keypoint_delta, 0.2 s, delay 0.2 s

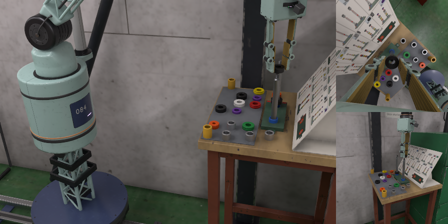R 344 548 1269, 0 100 0, -96 0 -29, 43. Base. Camera 1653, -3 49 87, 100 5 0

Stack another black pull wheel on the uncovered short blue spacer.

R500530500494499498506499502
